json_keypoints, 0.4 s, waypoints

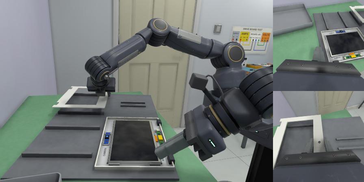R 585 -376 61, -25 -70 -67, -94 33 0, 36. L 578 135 102, 62 -42 -67, -56 -83 0, 0. Camera 764 415 341, -38 -87 -31, -92 38 4
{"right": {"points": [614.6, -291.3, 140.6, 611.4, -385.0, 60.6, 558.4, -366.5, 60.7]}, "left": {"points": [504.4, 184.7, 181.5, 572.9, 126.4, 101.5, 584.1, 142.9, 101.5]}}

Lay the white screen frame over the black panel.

{"right": {"points": [570.0, -276.6, 144.0, 594.2, -366.1, 63.7, 543.9, -365.4, 63.6]}, "left": {"points": [503.8, 184.6, 181.9, 572.5, 126.5, 101.8, 583.5, 143.2, 101.7]}}
